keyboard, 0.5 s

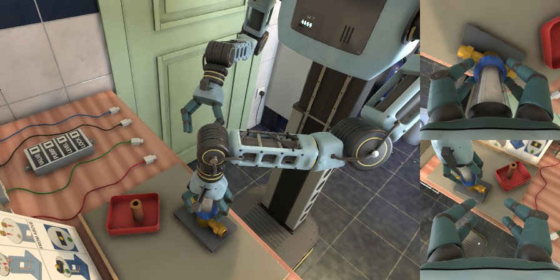R 3 497 569, -22 71 -66, -95 0 32, 46, tips 18 -31 131, 19 31 131, -19 31 131, -19 -31 131. L 31 602 395, 0 100 0, -94 0 34, 51, tips 19 34 131, 19 -33 131, -19 -33 131, -19 33 131. Base. Camera 688, 4 68 73, 100 -7 0

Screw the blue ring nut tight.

L> s1 e2 x10 thumb -1 -5 0 index 0 5 0 middle 0 5 0 ring 0 -5 0
